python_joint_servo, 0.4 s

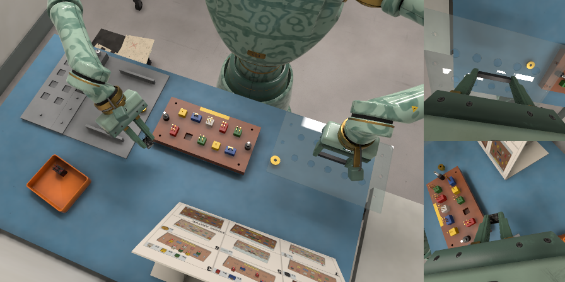R joints 92 55 -84 98 121 -69 -12, 566 -192 931, 21 54 -82, 93 -36 0, 19. L joints 120 56 -111 113 127 -97 81, 469 266 938, 0 0 -100, -6 -100 0, 69. Torso joints 256. Base. Camera 811 73 1671, -37 -13 -92, -31 95 -1
right.servo_j([1.609, 0.953, -1.459, 1.709, 2.107, -1.201, -0.207])
right.gripper.move(0.019)
left.servo_j([2.091, 0.970, -1.937, 1.974, 2.219, -1.693, 1.411])
left.gripper.move(0.069)
torso.move(0.256)
base.move(0.000, 0.000, 0.000)

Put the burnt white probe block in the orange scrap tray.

right.servo_j([1.627, 0.954, -1.474, 1.472, 2.060, -1.153, -0.150])
right.gripper.move(0.000)
left.servo_j([2.089, 0.969, -1.938, 1.972, 2.219, -1.693, 1.411])
left.gripper.move(0.059)
torso.move(0.257)
